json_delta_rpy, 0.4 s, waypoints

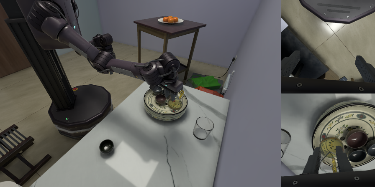R 585 -485 172, 22 13 -97, -50 87 1, 30. L 304 -43 123, 0 0 -100, 0 100 0, 110. Camera 343 -941 609, 15 75 -64, 98 -21 -1

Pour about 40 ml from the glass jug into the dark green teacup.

{"right": {"position": {"x": 83.2, "y": 56.4, "z": 5.3}, "rotation": {"roll": -0.1, "pitch": -0.5, "yaw": 6.0}}, "left": {"position": {"x": 0.1, "y": 0.0, "z": -0.1}, "rotation": {"roll": -0.1, "pitch": 0.0, "yaw": 0.0}}}
